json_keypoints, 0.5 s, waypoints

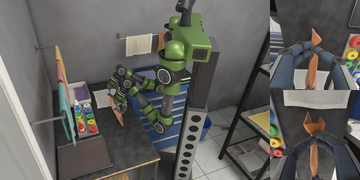R 495 -75 155, 1 0 -100, -80 -60 0, 0, tips 0 -6 144, 12 8 146, -12 10 145. L 403 86 153, 1 0 -100, 87 49 1, 0, tips 0 2 144, 12 -13 146, -12 -13 146. Base. Camera 104 1129 1104, 15 -80 -58, -98 -18 0
{"right": {"points": [494.0, -74.3, 274.7, 502.8, -68.8, 154.7, 486.7, -80.7, 154.6], "thumb": [0.0, -5.5, 143.7], "index": [11.5, 7.6, 146.3], "middle": [-11.5, 9.8, 145.1]}, "left": {"points": [401.8, 86.1, 273.3, 411.4, 91.4, 153.4, 394.0, 81.5, 153.3], "thumb": [0.0, 2.4, 144.3], "index": [11.5, -13.5, 146.1], "middle": [-11.5, -13.1, 145.7]}, "base": [0.0, 0.0, 0.000]}

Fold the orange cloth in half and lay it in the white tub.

{"right": {"points": [506.0, -87.8, 306.4, 516.9, -81.3, 186.7, 500.6, -92.9, 186.2], "thumb": [0.0, 22.6, 124.8], "index": [11.5, -17.4, 132.1], "middle": [-11.5, -11.6, 134.2]}, "left": {"points": [412.9, 71.4, 305.3, 424.8, 78.2, 185.6, 407.3, 68.6, 185.0], "thumb": [0.0, -26.5, 123.5], "index": [11.5, 12.8, 133.3], "middle": [-11.5, 11.9, 133.8]}, "base": [0.3, 0.0, 0.000]}
